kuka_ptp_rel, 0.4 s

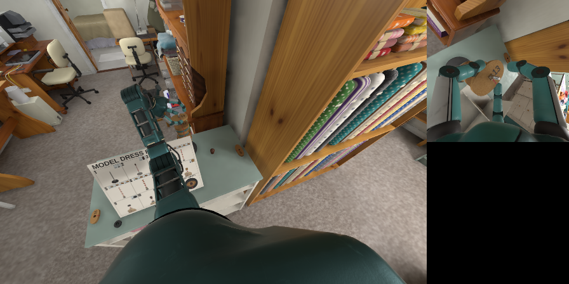R joints -5 53 79 -22 -95 130, 656 -101 1074, 2 -73 -68, -86 -36 36, 50, tips 0 -35 152, 25 14 151, -31 18 153. Torso joints 655. Base. Head -24 52. Camera 98 -30 1543, 56 -25 -79, -41 -91 0

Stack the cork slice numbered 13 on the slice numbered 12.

PTP_REL {A1 0.68, A2 -2.71, A3 -0.56, A4 2.09, A5 3.11, A6 1.94}
GRIP(35.2)
